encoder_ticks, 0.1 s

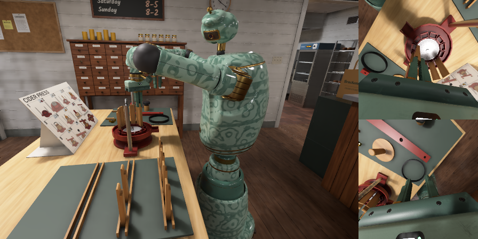R joints 135 64 -114 117 -108 111 -130, 420 -309 230, 0 1 -100, -59 -81 -1, 34. L joints 116 15 -100 91 -105 102 -7, 476 23 195, 0 0 -100, 77 64 -1, 6. Torso joints 299. Base. Camera 271 875 442, 0 -93 -36, -100 -1 2
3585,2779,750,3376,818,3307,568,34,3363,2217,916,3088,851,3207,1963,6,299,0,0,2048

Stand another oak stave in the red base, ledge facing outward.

3585,2779,749,3376,818,3306,568,34,3363,2212,918,3090,851,3207,1970,0,299,0,0,2048
